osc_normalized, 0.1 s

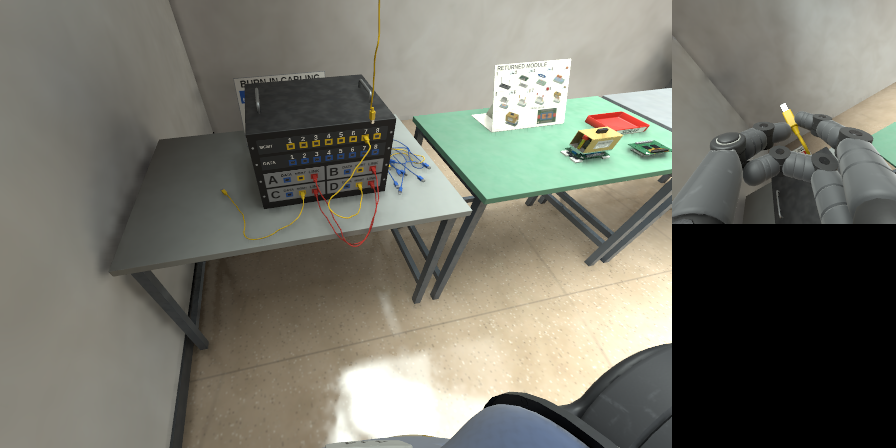R 888 -300 1760, 98 -13 -16, -20 -83 -53, 0, tips 0 -2 170, 15 23 178, -15 -24 120. Base. Head -14 46. Camera 132 -20 1574, 67 -16 -72, -24 -97 0

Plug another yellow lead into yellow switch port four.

[0.000, -0.016, -0.002, 0.006, 0.004, 0.005, 1.00, 0.000, 0.000, 0.000, 0.000, 0.000, 0.000, 0.000, 0.000, 0.000, 0.000, 0.000, 0.000, 0.000, 0.000]
